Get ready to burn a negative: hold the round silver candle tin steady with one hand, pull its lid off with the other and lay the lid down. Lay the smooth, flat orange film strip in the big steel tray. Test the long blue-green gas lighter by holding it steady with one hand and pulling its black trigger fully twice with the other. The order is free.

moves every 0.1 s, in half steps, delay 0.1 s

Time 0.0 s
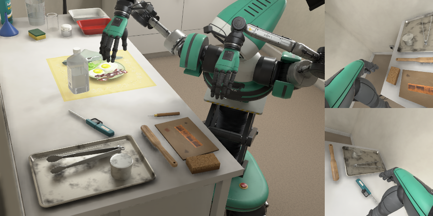C532 R471657594500600500463499407096t515488623i521606624m504606625r487607622l472604602e492650690 L563664551500600499536501593096t515512623i521394624m504394625r487393622l472396602e653636552

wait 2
Ri501500500r500489501l500498501
Ri502500500m501500500r500458494l502476507
Ri502500500m502500500r502437467l506446496
Rm502500500r503451448l507440468
Rl505463455
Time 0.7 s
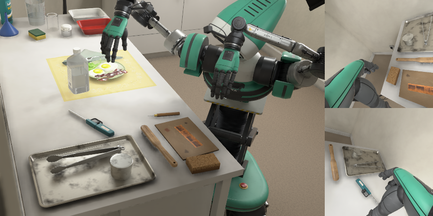C532 R471657594500600500463499407096t515488623i523605624m505606625r488561613l474575609e492650690 L563664551500600499536501593096t515512623i521394624m504394625r487393622l472396602e653636552

Rl501490465
Rl500500486
Rr500500495l500501495
Rl501501497
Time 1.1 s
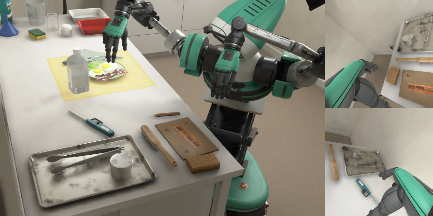C532 R471657594500600499463499407096t515488623i523606624m506606625r490540571l478538563e492650690 L563664551500600499536501593096t515512623i521394624m504394625r487393622l472396602e653636552

Rl501500498 Li501500500r500511501l500502501
Rl500500499 Li502500500m501500500r500542494l502524507
Li502500500m502500500r502563467l506554496
Lr503550448l507560468
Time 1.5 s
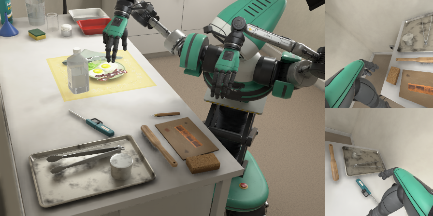C532 R471657594500600500463499407096t515488623i523606624m506606625r490540566l479539560e492650690 L563664551500600499536501593096t515512623i522395624m504394625r487411622l472403606e653636552

Ll505537455
Ll501510466
Ll500500486
Ri500498501 Lr500499495l500499494
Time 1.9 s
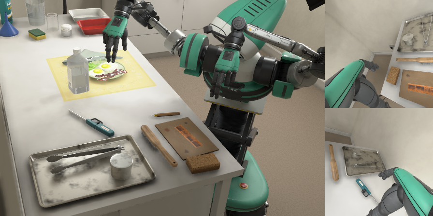C532 R471657594500600500463499407096t515488623i523606624m506606625r490540566l479539560e492650690 L563664551500600499536501593096t515512623i523394624m506394625r490461571l479462566e653636552

R514522496500492500500t500501500i500496501m500499500
R534558487500482500500t500510503i500492502m500495501r500500499l500500499
R551586480500474500500t500502501i501499500m500497500r500501500l501500500
R556594476500472500500t500501501m500498500e496532515
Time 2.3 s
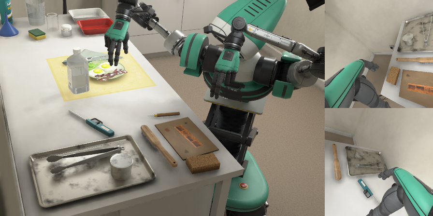C532 R473662593500600499469499405096t515490624i523601626m506605626r490540566l478539559e490653691 L563664551500600499536501593096t515512623i523394624m506394625r490460566l479461560e653636552

R556592476500472500500e501520514
R556592479500472500500i500501500 L502498501
R560588477498470499500
R563582474500470497500
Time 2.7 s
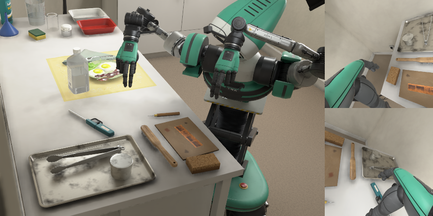C532 R485682588499600500488500401096t515492624i524603625m506603626r490541566l479539560e490659693 L563664551500600499536501593096t515512623i523394624m506394625r490460566l479461560e653636552

R572572469501470498500
R582562467500470500500
R590550463500472500500
R593542463498472499500
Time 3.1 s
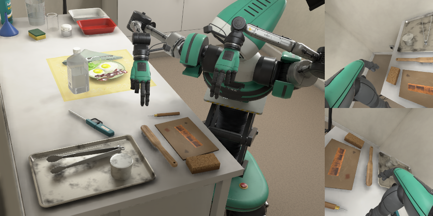C532 R499697582500600500510500400096t515491624i524602625m506603626r490541566l479539560e486662688 L563664551500600499536501593096t515512623i523394624m506394625r490460566l479461560e653636552

R594538461498472499500
R596538460498472499500
R596538460500472500500
R596538460500470500500e483612377
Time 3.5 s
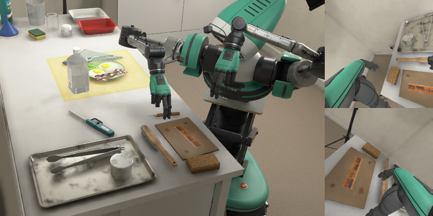C532 R519706574500600500529500404096t515491624i524602625m506603626r490541566l479539560e476677672 L563664551500600499536501593096t515512623i523394624m506394625r490460566l479461560e653636552

R596536460497470500500e501592383
R597536461497472500500e514576387
R573528472500480500500
R536514485500490500500
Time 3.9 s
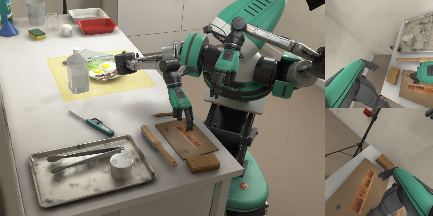C532 R538714566500600500548500412096t515491624i524602625m506603626r490541566l479539560e475697647 L563664551500600499536501593096t515512623i523394624m506394625r490460566l479461560e653636552

R507502498
hold
hold
hold
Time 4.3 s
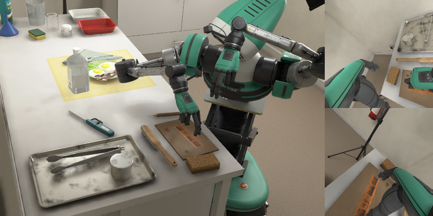C532 R543716564500600500552500415096t515491624i524602625m506603626r490541566l479539560e476700641 L563664551500600499536501593096t515512623i523394624m506394625r490460566l479461560e653636552

R503522500
R506542499
R504546501
R503534500
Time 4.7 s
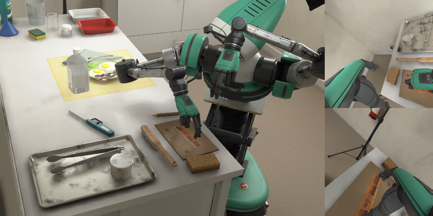C532 R543720564500600500552500415096t515491624i524602625m506603626r490541566l479539560e477701643 L563664551500600499536501593096t515512623i523394624m506394625r490460566l479461560e653636552

R501520498
hold
hold
hold
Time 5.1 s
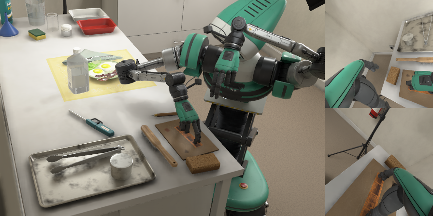C532 R544725564500600500552500415096t515491624i524602625m506603626r490541566l479539560e477703644 L563664551500600499536501593096t515512623i523394624m506394625r490460566l479461560e653636552

R499500502
R499504502
R502506501
R502508501
R502506501
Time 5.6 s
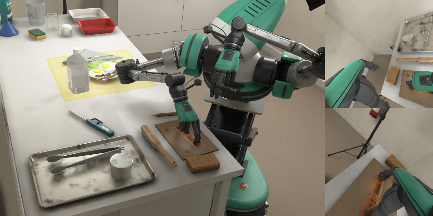C532 R543726564500600500552500415096t515491624i524602625m506603626r490541566l479539560e477703645 L563664551500600499536501593096t515512623i523394624m506394625r490460566l479461560e653636552

hold
R500504500
Rm501499500
hold
Rt500507500i500494500m500494500
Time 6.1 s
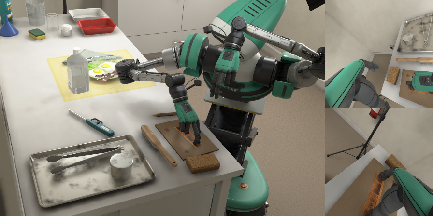C532 R543726564500600499552499415096t515491624i524602625m506603625r490541566l479539560e477703645 L563664551500600499536501593096t515512623i523394624m506394625r490460566l479461560e653636552

R502506501t500512500i500489500m500489500
Rt500513500i500489499m500487500
Rt500513500i500489500m500487501
Rt500515500i500488500m500487501
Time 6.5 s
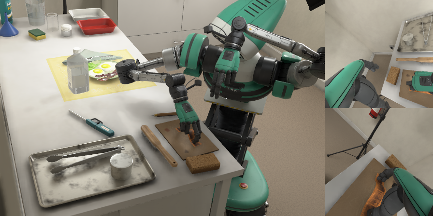C532 R544726564500600499552499415076t515501624i524590625m506594624r490541566l479539560e477703645 L563664551500600499536501593096t515512623i523394624m506394625r490460566l479461560e653636552

R500508500t500515500i500487500m500488500
Rt500514500i500488500m500488500
R499508502t501513500i500493500m500488500
Ri500495500m500489500
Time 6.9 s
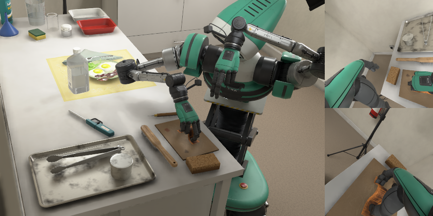C532 R544726564500600499552499415052t514512624i524577625m506580625r490541566l479539560e477703645 L563664552500600499536501593096t515512623i523394624m506394625r490460566l479461560e653636552

Rt501509500i500495500m500495500
R500506500t501504500m500496500
Rt500504500
Rt500505500
hold
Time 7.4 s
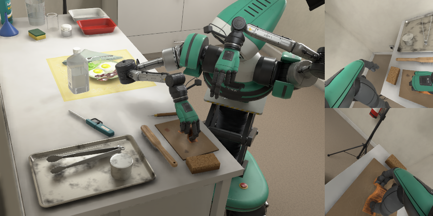C532 R544726564500600500552500415040t515517625i524572625m506572625r490541566l479539560e477703645 L563664551500600499536501593096t515512623i523394624m506394625r490460566l479461560e653636552

R500508500t500502500
Rt501514498i499493499m500494499r500500498l500500499
Rt502526494i498487497m499488496r500500497l500500497
R500506500t503531491i498485496m499486495
Rt502519495i499491498m500491498r500500497l501500497
Rt500501501i500498501m500498501r500500497
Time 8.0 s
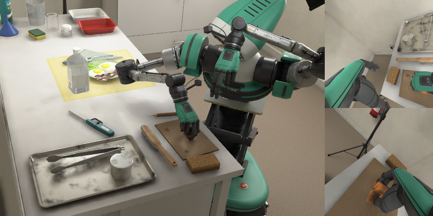C532 R544726564500600500552500415007t516539620i522560623m506561622r490541564l479539557e477703645 L563664551500600499536501593096t515512623i523394624m506394625r490460566l479461560e653636552

Rt499493504i501501502m500501502l501500498
Rt499492504m500501502r500500497l500500498
Rt499494502l500500498
Ri501500501m500499501r499501498l500501498
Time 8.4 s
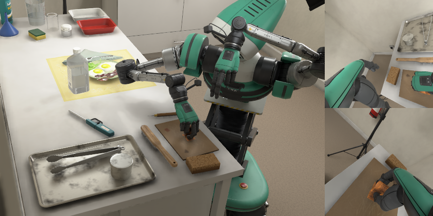C532 R543726564500600499552499415006t516538622i523558623m506559623r491540560l480539555e477703645 L563664551500600499536501593096t515512623i523394624m506394625r490460566l479461560e653636552

R500492500t499497501l500501499
R500456500500502500500t499496501i501501501m500500501r499501500l500501501
R498418499497506500500t500497501r500500502l500500502
R488406493497516500500r500500503l500500503
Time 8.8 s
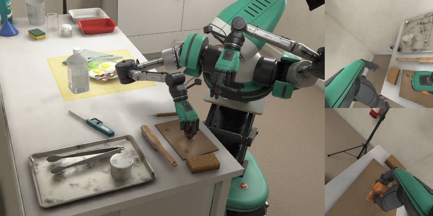C532 R543723564500600500552500414009t515534623i524558625m506559624r490541559l479540553e477702644 L563664551500600499536501593096t515512623i523394624m506394625r490460566l479461560e653636552

R473422483494528501500r500500503
R445452462494532501500l500499502
R424476445494530501500t500499500r500500502
R412492437497528500500l501499501
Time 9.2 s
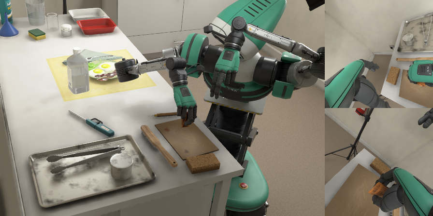C532 R538707560500600496537496407012t515532624i524558625m506559625r490541562l478540556e476698639 L563664551500600499536501593096t515512623i523394624m506394625r490460566l479461560e653636552

R410496436494530501500l501500501
R409498437493530502500
R411498439493530502500r500499501l500500501e501494493
R412498437493530502500e503496487
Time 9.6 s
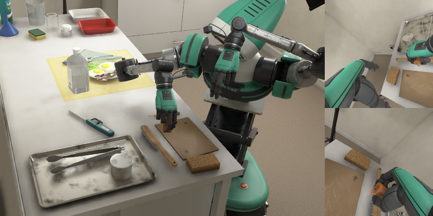C532 R519706547499600493517493402013t515531624i524558625m506559625r490541564l479539558e476698639 L563664551500600499536501593096t515512623i523394624m506394625r490460566l479461560e653636552

R410498436493532502500e504498480
R410500436493532502500
R410500436493532502500
R412498434492530501500
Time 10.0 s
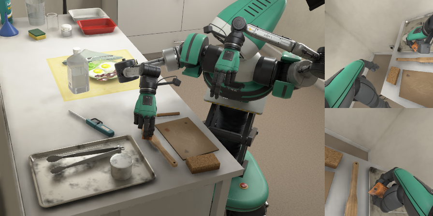C532 R501706534497599490495490401013t515531624i524558625m506559625r490540565l478539558e477697635 L563664551500600499536501593096t515512623i523394624m506394625r490460566l479461560e653636552

R413498436493530502500
R410498436493530502500
R410498436493532502500
R410498436493532502500i500501500
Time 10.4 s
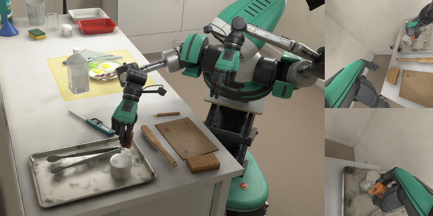C532 R482705521494599487474486404013t515531624i524558625m506559625r490540565l478539558e480697626 L563664551500600499536501593096t515512623i523394624m506394625r490460566l479461560e653636552

R412498434493532502500
R412500434492530504500
R416508438492530504500
R427530447493526502500
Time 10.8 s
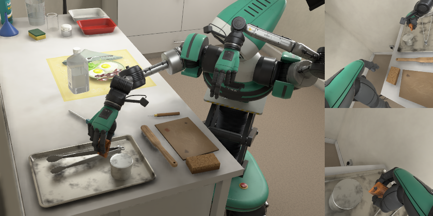C532 R464705508491598485454483413013t515531624i524559625m506559625r490540565l478539558e484695614 L563664551500600499536501593096t515512623i523394624m506394625r490460566l479461560e653636552

R445552460495520503500e522496467
R469564477
R489562491497504503500
R498552499
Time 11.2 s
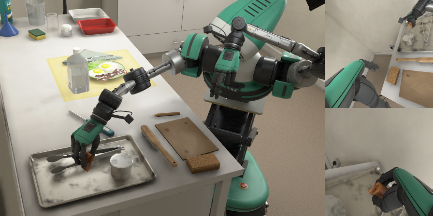C532 R452714499488598484442480421013t515531624i524559625m506559625r490540565l478539558e489694607 L563664551500600499536501593096t515512623i523394624m506394625r490460566l479461560e653636552

R500536500
R502518501
R502506501
hold
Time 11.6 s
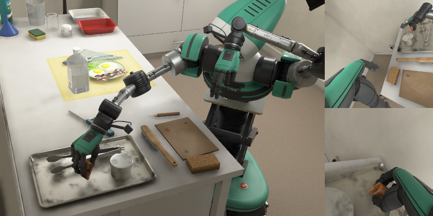C532 R452722499488598483442479421013t515531624i524559625m506559625r490540565l478539558e489697608 L563664551500600499536501593096t515512623i523394624m506394625r490460566l479461560e653636552

hold
Rt500499501i500501501m501501501 Lt500497501i500503501m500503500
Rt499489503i501512503m501513503r500500501l500500501 Lt500495502i500505502l500500499
R500498500t500472503i500528503m500526503 Lt500484504i500510503m500508501r500500497l500500498
Rt500467500i499535500m500538499r500500501 Lt500497501i500502501m500503500r499500500l501500500
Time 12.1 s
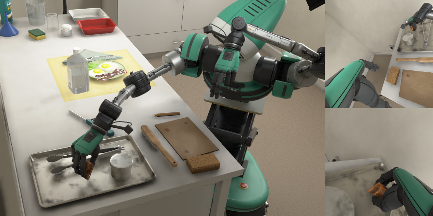C532 R452722499488598483442479421020t515528625i524563626m507563626r490540565l478539558e489698608 L563664551500600499536501593096t515510624i523397625m506396625r490460566l479461560e653636552

Rt501473497i499529497 Lt500503499i501498499m501500500r500500501
Rm500517497 Ll500500501
Lm500498500
Ri500502500 Li500496499
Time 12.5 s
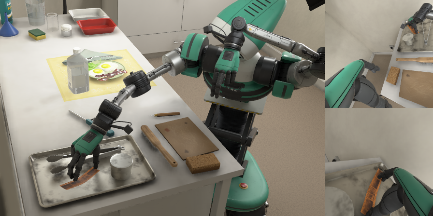C532 R452722499488598483442479421092t515494625i524600626m507600626r490540566l478539559e489697608 L563664551500600499536501593092t515507624i524402627m507398626r490460566l479461560e653636552

R502490501 L493504496500498503500
R502452501 L465524476503494513500
R506418502500498497500 L435544456505492522500
R516422506500490490500 L420554446505490528500
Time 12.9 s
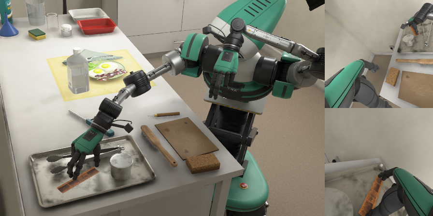C532 R452719499488598483442479421096t515492624i524603625m506602625r490540566l478539559e489696608 L560666550496600500535501594096t515509624i524398626m506398626r490460566l478461560e652637551

R527448512503482484500 L417556444505488528500e464532481
R533468514504478480500 L415556445505488528500
R538474516502474476500 L415556445504488529500
R543484517503472474500 L415558445504488529500
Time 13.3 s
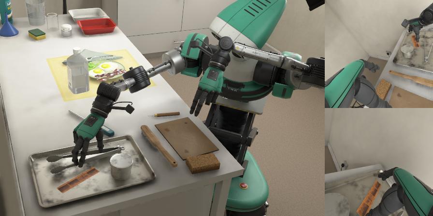C532 R457707501499599484449485415096t515491624i524602625m506602625r490540566l478539559e489691607 L542677538478598503527503596096t515509624i524398626m506397626r490460566l478461560e644644547

R546488517503472474500 L417558444506488531500
R546490517502472476500 L415556445506488531500e454546490
R546490517502472476500 L418556445504486529500e455544494
R546490517503472474500 L415556445504486529500e447548498
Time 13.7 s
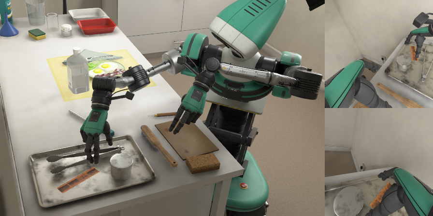C532 R467704504519597487465494407096t515491624i524602625m506602625r490540566l478539559e488692608 L525689527459591505519503598096t515509624i524398626m506397626r490460566l478461560e635654544

R541490516502476476500 L415556445504488529500e445554501
R525496510502484486500 L415558445506488531500e441556505
L415556445506486531500e439554514
L415558445504486529500e432566522
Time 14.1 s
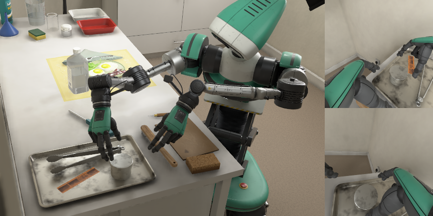C532 R475702507534594492480499402096t515491624i524602625m506602625r490540566l478539559e489692607 L507700516442581505510502599096t515509624i524398626m506397626r490460566l478461560e623664544

L424552450503488528500e433576525
L455534470e459554518
L483512489
L498496499499498504500
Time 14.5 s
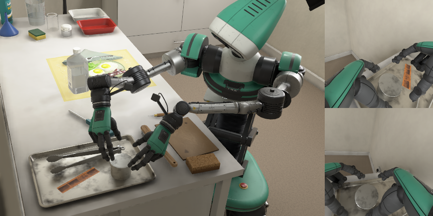C532 R475703507535593493481500402096t515491624i524602625m506602625r490540566l478539559e489692607 L492710507429571503503499600096t515509624i524398626m506397626r490460566l478461560e611677549

hold
L500500500
hold
hold
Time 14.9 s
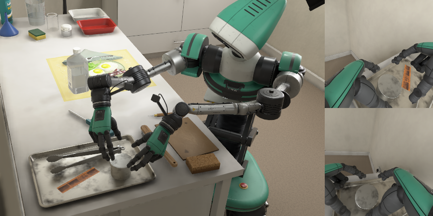C532 R475702507535593493481500402096t515491624i524602625m506602625r490540566l478539559e489691607 L491710507428569502502500600096t515509624i524398626m506397626r490460566l478461560e611677549

L488514498
L471540497
L462556499498500499500
L463552501
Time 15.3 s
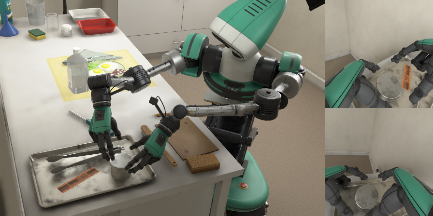C532 R475702508535593493481500402096t515491624i524602625m506602625r490540566l478539559e489691607 L489713506428569502503500600096t515509624i524398626m506397626r490460566l478461560e607679551

L472540500
L479530501
L486518501
hold
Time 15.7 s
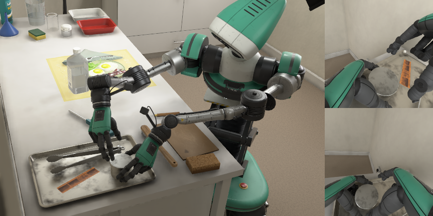C532 R475702507535593493481500402096t515491624i524602625m506602625r490540566l478539559e489691607 L483722506428570502503500600096t515509624i524398626m506397626r490460566l478461560e598685558

L499502502
hold
Lt500499501i500499500
R504514498501500498500 Lt500492501i500498500m500505500
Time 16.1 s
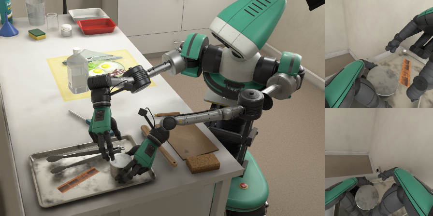C532 R475702507535593493481500402096t515491624i524602625m506602625r490540566l478539559e489691607 L482723506428570502502500600096t515509624i524398625m506397626r490460566l478461560e597685560

R512534495 Lt500487501m500511500
R518546494 Lt500498501m500511500
R517544496500502500500e496524515 Lt500506499m500511500
R511534496 Lt500501500i500506502m500502500r500500499
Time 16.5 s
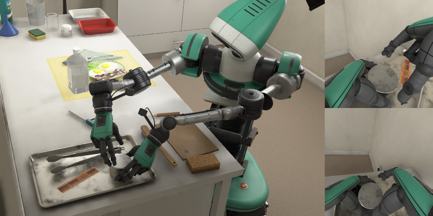C532 R477708507535593493481500402096t515491624i524602625m506602625r490540566l478539559e489695607 L482724506428570501502500600083t515499626i524396625m506407626r490460566l478461560e597686560

R510526498 Lt500484502i499513503m500506500r500500497l500500498
R508522499 Lt501469501i499518502m500511498l501500497
R506518499 Lt501470499i499515501m500513498r500500497
R503512500 Li500511500m500516497r500500497l501499497
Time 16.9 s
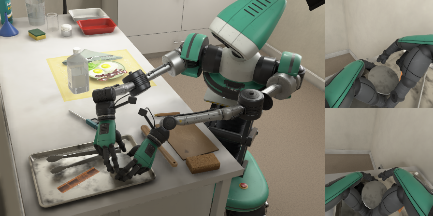C532 R480714506535593493480500402096t515491624i524602625m506602625r490540566l478539559e489698609 L482723506428570501502500600070t515494627i523407627m506411626r490460564l479461558e597685560

Lt501476497i500509500m500518497r500500497
L500498500r500500497l500500498
Lr500500497l500500498
Lt501474498i500506500l500500498
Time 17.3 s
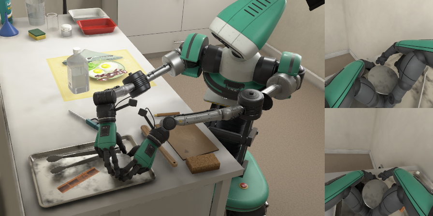C532 R480716506535593493480500402096t515491624i524602625m506602625r490540566l478539559e489699609 L482724506428570501502500600067t515494626i523412627m506412625r490460560l479460555e597686560

hold
Lr500499498l500499498
R500496503 L502496501
hold
Lr499499499l500499499
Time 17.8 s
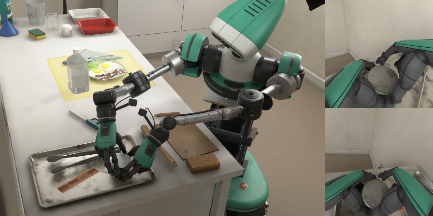C532 R480716506535593493480500402096t515491624i524602625m506602625r490540566l478539559e489699610 L482723506428570501502500600067t515494626i523412626m506412625r491459557l478459552e597685560

hold
hold
R498500499500498500500t500505500i500499500m500496500 Lr500498499
Rt500510500i500493500m500490500
R498498499t499513500i500490500m500487500 Lt501472497i500509500m499519497
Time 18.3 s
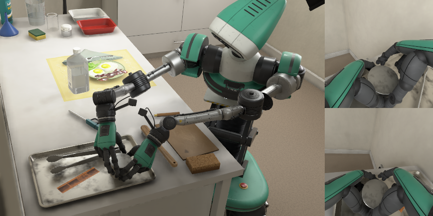C532 R479716506536593493481500402091t516495624i524601626m506600625r490540566l478539559e489699609 L482723506428570501502500600067t515494626i523412626m506412625r490458556l478458551e597685560

Rt499512500i500490499m500488500
Rt499500500i500490499m500495500
Rt500508501i500500501
Rt501521500i500497501m500493499r500501498l501500498
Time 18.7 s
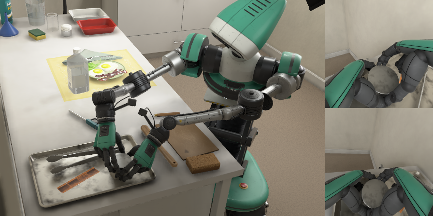C532 R479716506536593493481500402075t515499624i524590625m506589625r490540566l478539559e489698609 L482723506428570501502500600066t515494626i523412626m506413625r490457556l478458551e597685560

Rt502533498i499492501m500489499r500500497
Rt502534496i499487500m500486498r500500497l501501497
Rt501533497r500500497
Rm500485498r500500497l501501498
Rr500500497l500500498
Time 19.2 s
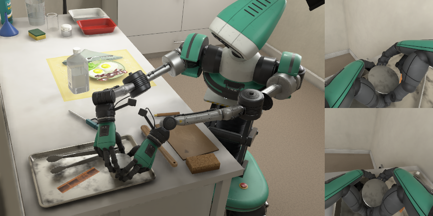C532 R479716506536593494481501402072t516503624i524591626m506589625r490540562l479540556e489698609 L482723506428570501502500600066t515494626i523412626m505413625r490457556l478458551e597685560

Rr500500497l500500498
R501494498
R501488498r500501497l500501498
R500480500
